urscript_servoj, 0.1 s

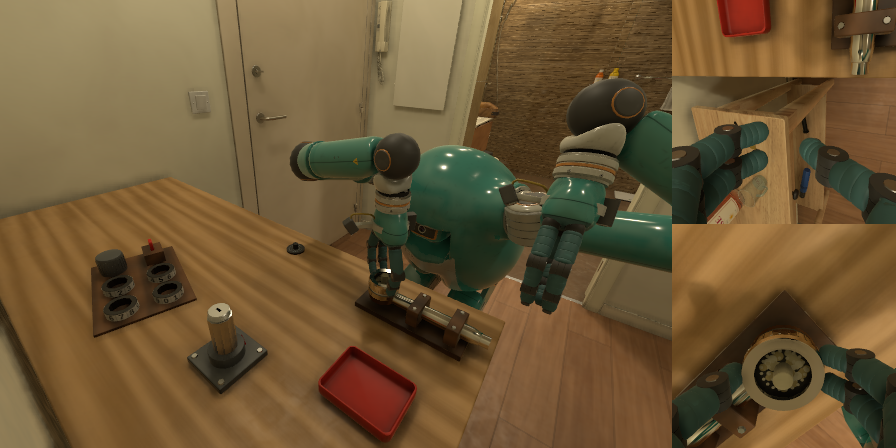R joints 137 26 -65 80 102 -104 -152, 457 105 68, -1 1 -100, -51 -86 0, 53, tips 0 -37 146, 12 33 147, -12 33 147. L joints 111 100 -28 119 -79 112 -126, 451 344 176, 43 11 -90, -90 -5 -43, 22, tips 0 20 145, 12 -19 146, -12 -19 146. Torso joints 281. Base. Camera 851 390 430, -60 -65 -46, -74 67 2
servoj([2.3915, 0.4521, -1.1278, 1.3937, 1.7801, -1.8182, -2.6585]) # right
rq_move(149) # right
set_thumb([0.000, -0.037, 0.146]) # right
set_index([0.012, 0.033, 0.147]) # right
set_middle([-0.012, 0.033, 0.147]) # right
servoj([1.9319, 1.7471, -0.4898, 2.0832, -1.3855, 1.9480, -2.1925]) # left
rq_move(210) # left
set_thumb([0.000, 0.020, 0.145]) # left
set_index([0.012, -0.019, 0.146]) # left
set_middle([-0.012, -0.019, 0.146]) # left
set_torso([0.281])
set_base([0.000, 0.000, 0.0000])

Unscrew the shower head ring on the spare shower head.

servoj([2.3911, 0.4533, -1.1284, 1.3914, 1.7751, -1.8176, -2.6552]) # right
rq_move(143) # right
set_thumb([0.000, -0.039, 0.146]) # right
set_index([0.012, 0.035, 0.147]) # right
set_middle([-0.012, 0.035, 0.147]) # right
servoj([1.9319, 1.7460, -0.4904, 2.0828, -1.3863, 1.9483, -2.1924]) # left
set_thumb([0.000, 0.020, 0.146]) # left
set_index([0.012, -0.019, 0.147]) # left
set_middle([-0.012, -0.019, 0.147]) # left
set_base([0.000, 0.000, -0.0001])
